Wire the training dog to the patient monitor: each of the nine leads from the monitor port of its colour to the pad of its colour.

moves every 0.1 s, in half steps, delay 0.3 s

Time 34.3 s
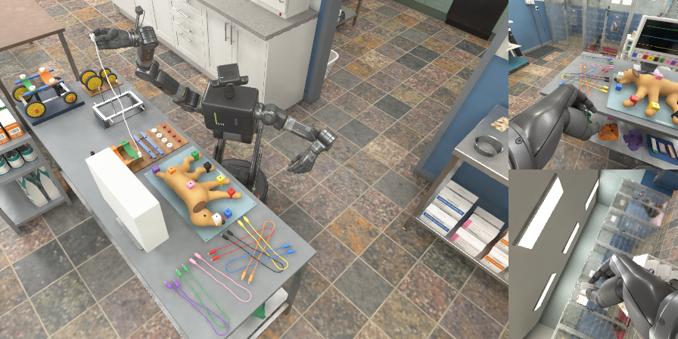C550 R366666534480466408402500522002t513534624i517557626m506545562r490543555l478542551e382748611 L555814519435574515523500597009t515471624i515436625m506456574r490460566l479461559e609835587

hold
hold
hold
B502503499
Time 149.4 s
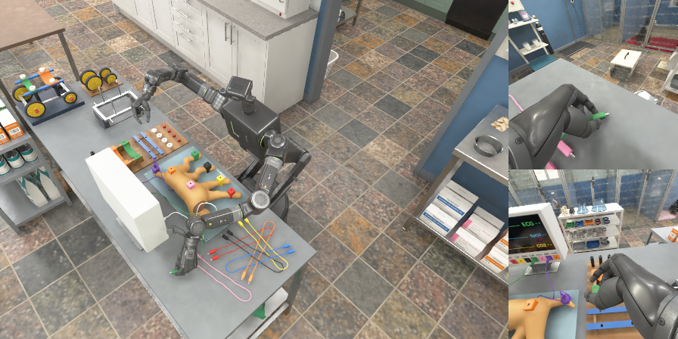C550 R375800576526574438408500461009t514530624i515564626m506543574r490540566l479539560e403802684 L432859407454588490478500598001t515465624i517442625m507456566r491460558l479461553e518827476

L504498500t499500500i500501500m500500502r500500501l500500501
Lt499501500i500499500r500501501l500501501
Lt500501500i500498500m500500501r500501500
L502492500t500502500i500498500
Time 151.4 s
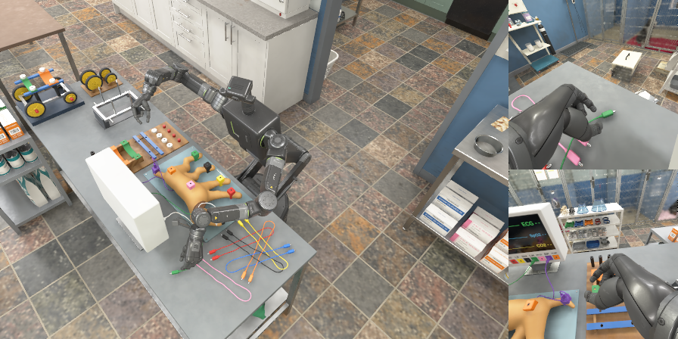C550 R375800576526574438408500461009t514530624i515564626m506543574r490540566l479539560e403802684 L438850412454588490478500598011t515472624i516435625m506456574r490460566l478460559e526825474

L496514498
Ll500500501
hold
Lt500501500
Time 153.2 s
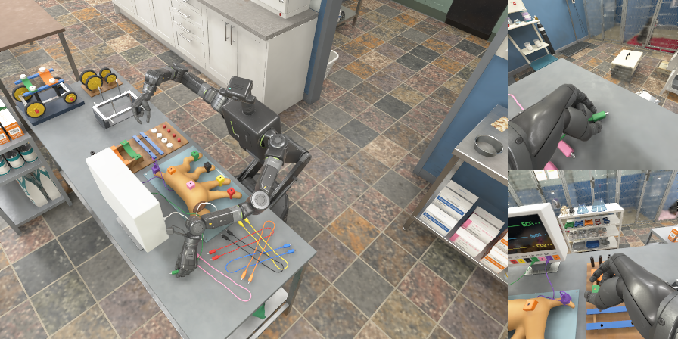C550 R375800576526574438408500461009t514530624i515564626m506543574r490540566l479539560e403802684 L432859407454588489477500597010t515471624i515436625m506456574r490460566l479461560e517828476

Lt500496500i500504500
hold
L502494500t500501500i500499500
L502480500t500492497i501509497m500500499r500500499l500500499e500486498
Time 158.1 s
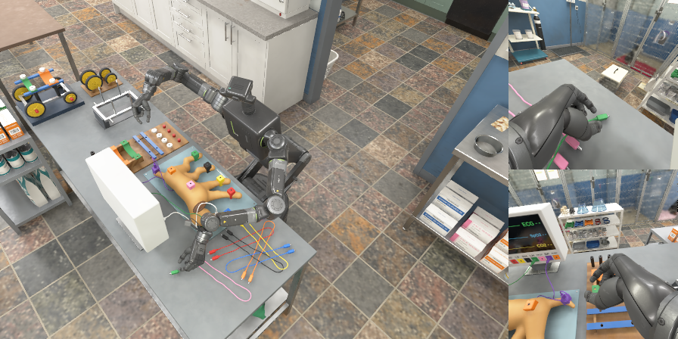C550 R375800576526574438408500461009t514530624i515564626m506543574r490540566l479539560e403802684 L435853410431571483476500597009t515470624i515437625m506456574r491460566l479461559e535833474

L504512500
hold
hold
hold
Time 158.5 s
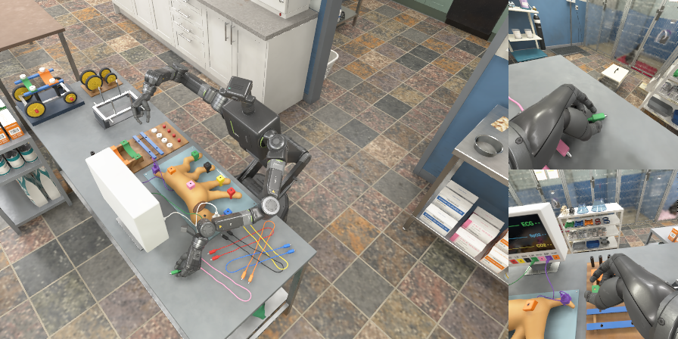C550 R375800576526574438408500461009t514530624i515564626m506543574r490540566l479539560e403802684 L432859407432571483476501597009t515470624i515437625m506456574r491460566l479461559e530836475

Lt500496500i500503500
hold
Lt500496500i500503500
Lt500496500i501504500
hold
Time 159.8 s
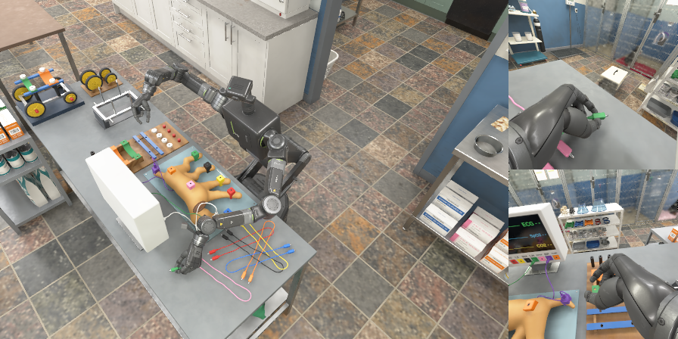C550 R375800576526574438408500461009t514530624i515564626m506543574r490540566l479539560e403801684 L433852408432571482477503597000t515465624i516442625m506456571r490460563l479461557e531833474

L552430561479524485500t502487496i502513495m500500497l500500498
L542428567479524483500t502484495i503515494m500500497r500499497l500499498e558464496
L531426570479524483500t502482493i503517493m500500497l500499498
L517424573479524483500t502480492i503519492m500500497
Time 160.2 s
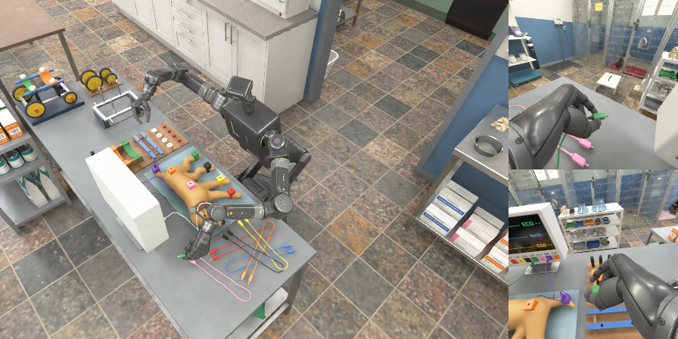C550 R375800576526574438408500461009t514530624i515564626m506543574r490540566l479539560e403801684 L443838417436575482491517598001t515465624i516442625m506456568r490460559l479460554e544829472

L505424574479524485500t502478491i503522490m500499498r499499499l500499499
L495422574479524485500t502481493i503519492m500499498l500499499
L492426569481524485500t502484494i502516493r499499499
L493452547487516491500t502492498i501509497r500499499l500499499
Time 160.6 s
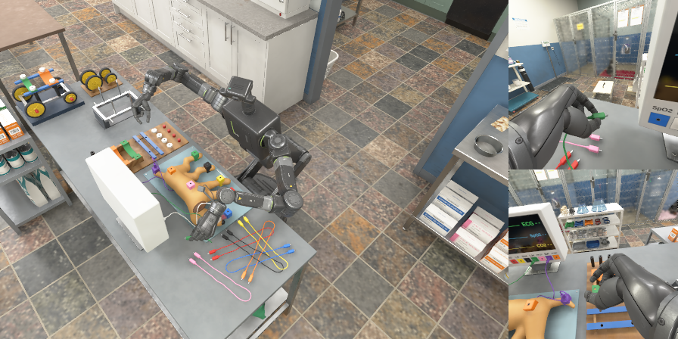C550 R375800576526574438408500461009t514530624i515564626m506543574r490540566l479539560e403802684 L448824431442579480510531594000t515464623i516442625m506456564r491459557l479459552e553822472

L497480520496506496500r500498499
hold
Li501509497
hold
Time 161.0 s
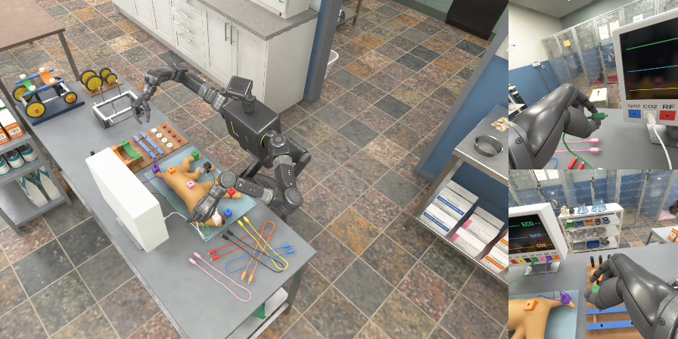C550 R375800576526574438408500461009t514530624i515564626m506543574r490540566l479539560e403802684 L447812443445581478525540588001t514465624i516442625m506455562r490458556l478458551e552817471

B499502498
B495508491
B489516482
L508498499 B482525472
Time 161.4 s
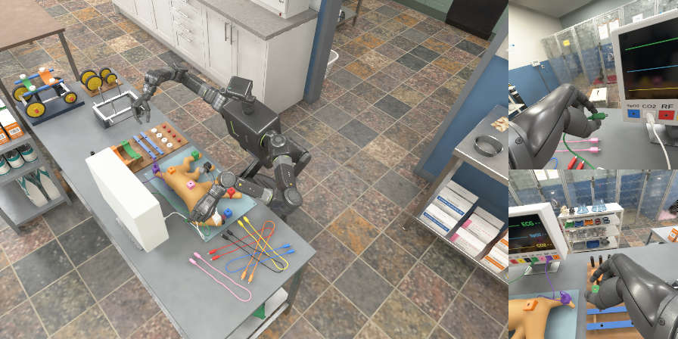C550 R375800576526574438408500461009t514530624i515564626m506543574r490540566l479539560e403802684 L447812443445581479525540588002t515465624i516442625m506455562r490457556l478458551e552817471

B477533464
B473541456
B470547449
B467551444
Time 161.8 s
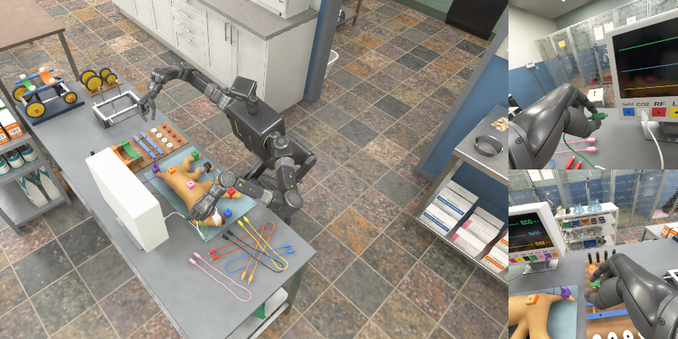C550 R382800583522574437406500467009t514530624i515564626m506543574r490540566l479539560e414802687 L446812445444581482530540587002t515465624i516442625m506455562r490457556l478458551e553817468

B465554440
B464557438
B464558438
B463558437
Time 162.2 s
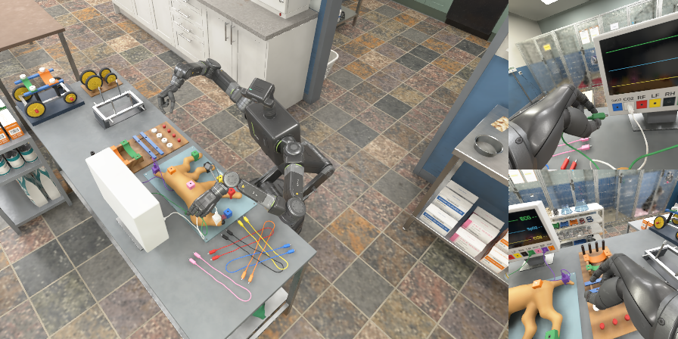C550 R404800598512574434402500482009t514530624i515564626m506543574r490540566l479539560e449801696 L445812452442581491543540581002t515465624i516442625m506455562r490457556l478458551e554817458

Lt502490497i501508497 B465554441
B467551444
B470547448
B474540456
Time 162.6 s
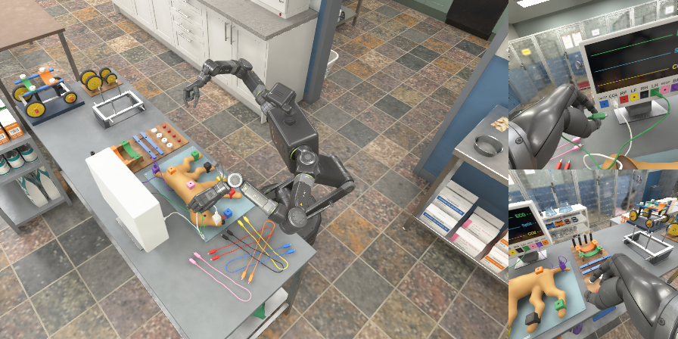C550 R433800610499574433400500500009t514530624i515564626m506543574r490540566l479539560e495801698 L446812459441581502557540572002t515465624i516442625m506455562r490457556l478458551e554817446

B477534463
B482527471
B488517481
B494509490
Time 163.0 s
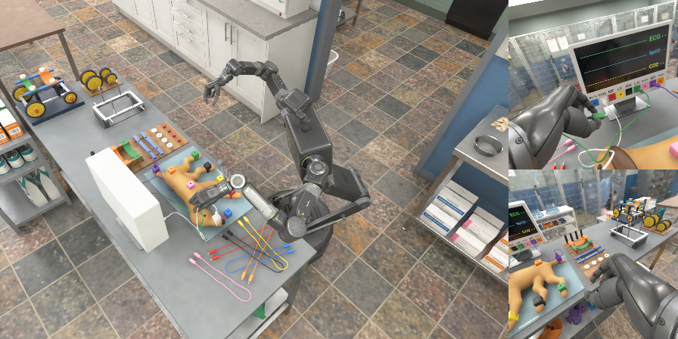C550 R456800617490574434401500515009t514530624i515564626m506543574r490540566l479539560e533802694 L448812465442581511567540562001t515465624i516441625m506455562r490457556l478458551e552817436

hold
hold
hold
hold
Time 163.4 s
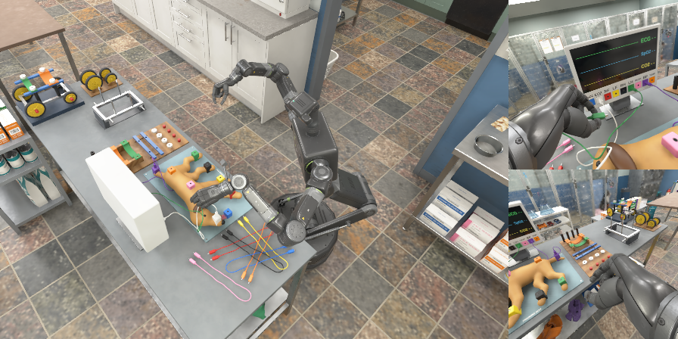C550 R465799618486575435402499520009t514530624i515564626m506543574r490540566l479539560e548802691 L449812467443581514570540559001t515465624i516441625m506455562r490457556l478458551e551817432

hold
hold
hold
hold
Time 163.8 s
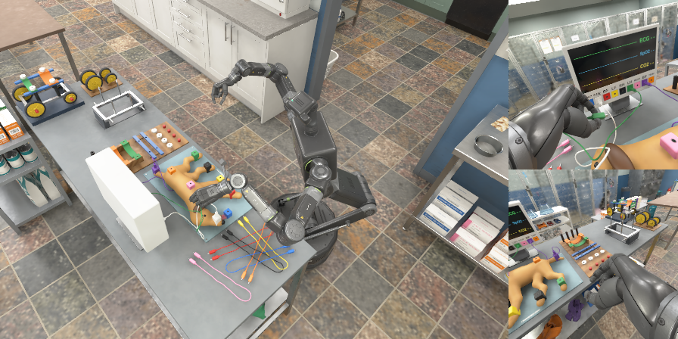C550 R464800618487574435402500520009t514530624i515564626m506543574r490540566l479539560e548802691 L448812467443581513570540559001t515465624i516441625m506455562r490457556l478458551e551817432

L512466531488510501500
L524432563478520499500
L531410582470526500500t503489496i502510497
L531412582470526498500t502491497i501509497
L529414580470526500500e464446528
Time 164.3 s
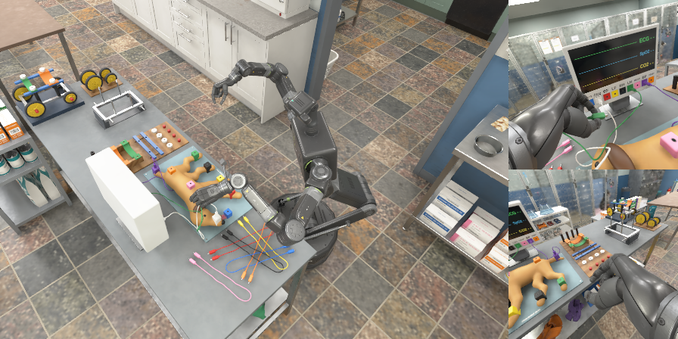C550 R464800618487574435402500520009t514530624i515564626m506543574r490540566l479539560e548802691 L449811469443581513571541557001t515465624i516441625m506455562r490457556l478458551e550816432

L527414580470526500500e464442532
L527416582470528500500e464438538
L526418585472528498500e465434544
L520424591472526498500
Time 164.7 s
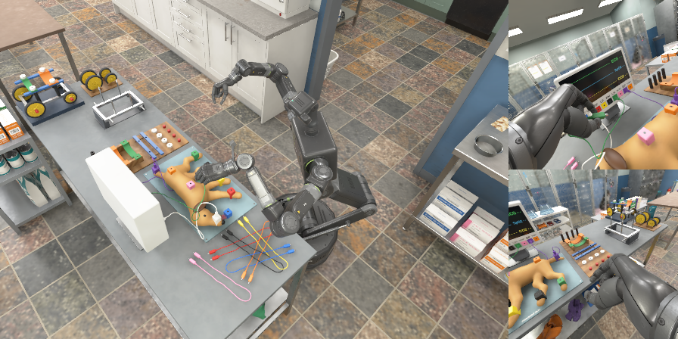C550 R464800618487574435402500520009t514530624i515564626m506543574r490540566l479539560e548802691 L454794485445584506580550533001t516464624i516441625m506455562r490457556l478458551e543807437

L512434599470526500500
L501450606470526500500
L491464611470528500500
L481482611472526500500
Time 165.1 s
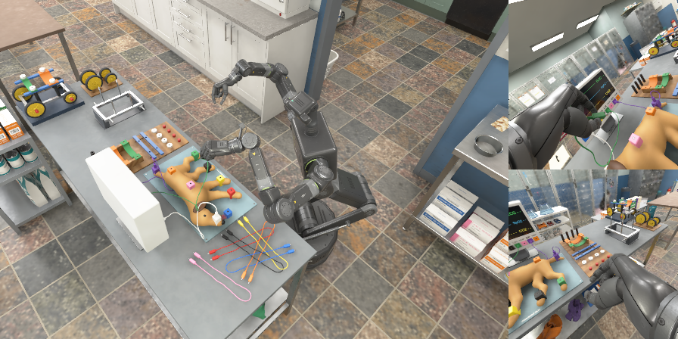C550 R464800618487574435402500520009t514530624i515564626m506543574r490540566l479539560e548802691 L459778502447585499584553507001t516464624i516441625m506455562r490457556l478458551e536794446

L471496612472528500500e463472577
L463508609472526502500e465478578
L459518605470526502500t501490497i502511497e465486582
L459528603472526500500t501487496i502513496e467498580
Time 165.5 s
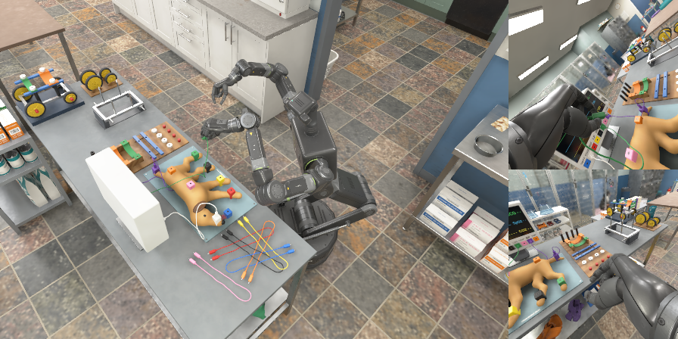C550 R464800618487574435402500520009t514530624i515564626m506543574r490540566l479539560e548802691 L457770524446584491584551480001t516464624i516441625m506455562r490457556l478458551e527785461

L456536599472528500500t501485494i503516494e469504580
L458546595472528500500t501482493i503518492e475506576
R504496498 L462560589470526502500t502480492i504520491
L469578574472526502500t502478491i504522490
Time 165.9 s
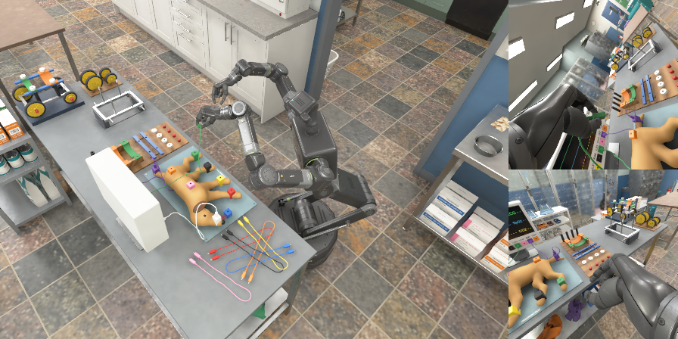C550 R464800618487574435402500520009t514530624i515564626m506543574r490540566l479539560e548801691 L449774546444581484578544456001t516464624i516441625m506455562r490457556l478458551e520781477

L474590560472528500500
L482602539472528500500t505479491
L492610527472526500500t506486495i499515494
L499614512472526500500t505492498i498508497e488548493
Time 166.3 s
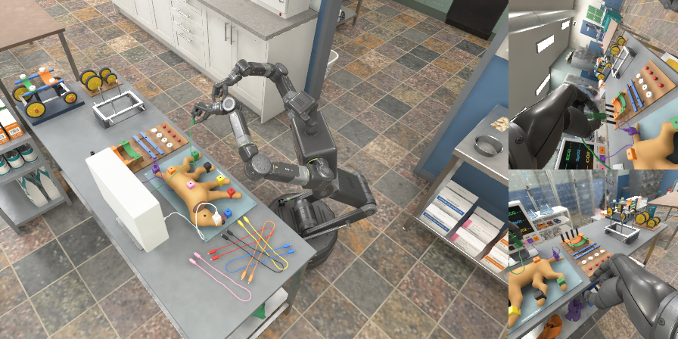C550 R464800618487574435402500520009t514530624i515564626m506543574r490540566l479539560e548801691 L440786564441578478568533434000t514463623i521442625m506455562r490457556l478458551e515784491

L502616504470526500500t505492498e491546487
L502616500470526500500e491544491
L504610500474526500500t501490497e493542490
L504592500482518499500e494538496
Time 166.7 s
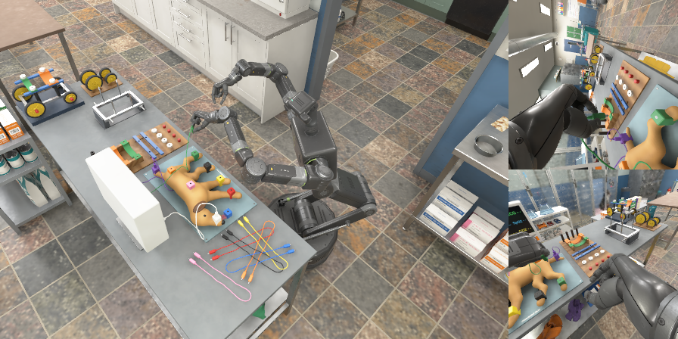C550 R464800618487574435402500520009t514530624i515564626m506543574r490540566l479539560e548801691 L437805570437574474556519419001t514464623i517442625m506455562r490457556l478458551e511794493

L504566498492508499500
L502538498
L502522498
L502508498500500500500
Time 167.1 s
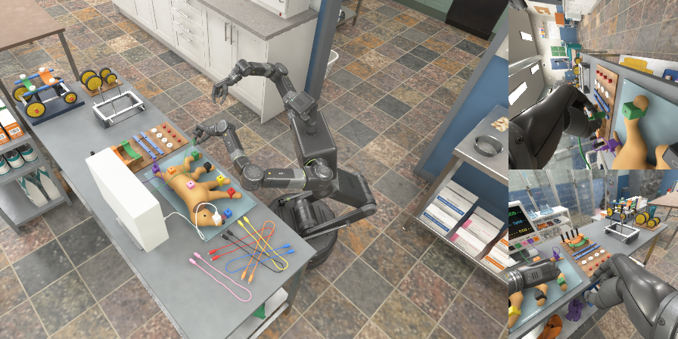C550 R464800618487574435402500520009t514530624i515564626m506543574r490540566l479539560e548801691 L437830570432568472539501408001t517465624i516442625m506455562r490457556l478458551e510802490

hold
Lt499491497
hold
hold
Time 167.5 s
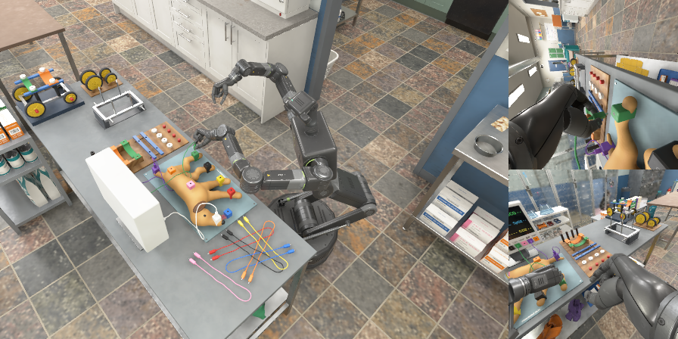C550 R464800618487574435402500520009t514530624i515564626m506543574r490540566l479539560e548801691 L437836570433568472539500408001t517465624i516442625m506455562r490457556l478458551e510805490

hold
hold
L502498498498500494500
L500500496495500486500
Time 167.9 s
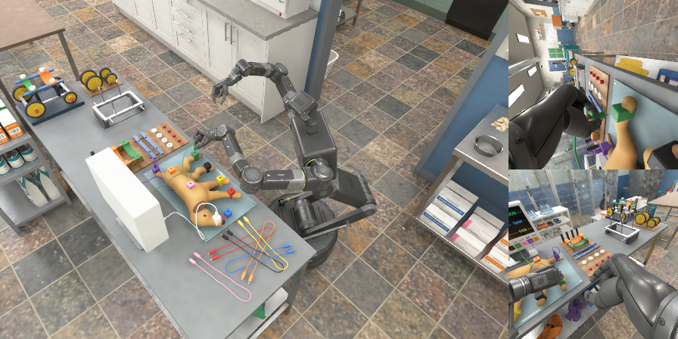C550 R464800618487574435402500520009t514530624i515564626m506543574r490540566l479539560e548801691 L437836570433568472539500408001t516465624i516441625m506455562r490457556l478458551e510805490

L500500496493500482500
L500502498493500482500
L502504498495500488500
L502506498
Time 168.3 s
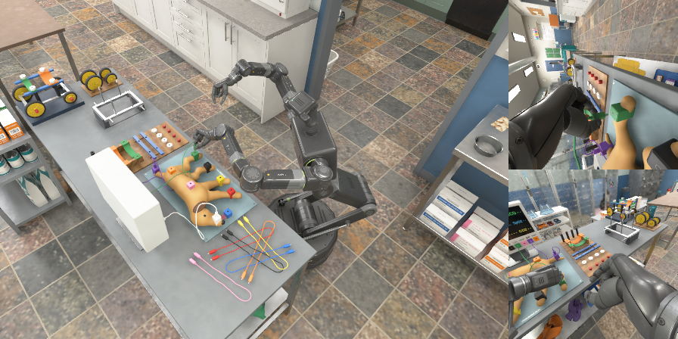C550 R464800618487574435402500520009t514530624i515564626m506543574r490540566l479539560e548801691 L437836570436571471539497408001t516465624i516441625m506455562r490457556l478458551e510805491

L504508498
L502506498
L500506498
L498506496
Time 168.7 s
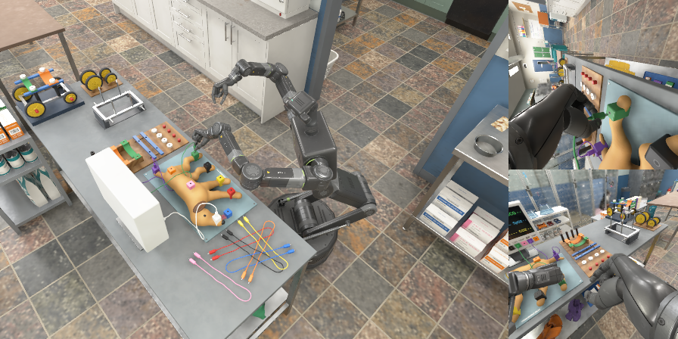C550 R464800618487574435402500520009t514530624i515564626m506543574r490540566l479539560e548801691 L437838570442575468538490408001t515465624i516441625m506455562r490457556l478458551e509804494

L500506496
L502504496
L502504496
Lt501489496i502512496
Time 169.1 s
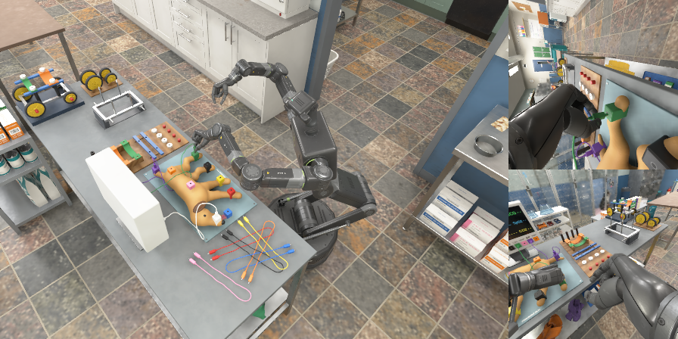C550 R464800618487574435402500520009t514530624i515564626m506543574r490540566l479539560e548801691 L437839570442575468538490408001t515465624i516441625m506455562r490457556l478458551e509805494

Lt502486495i503514494
Lt502484494i503517493
Lt503482493i503519492
Lt503478491i504522490
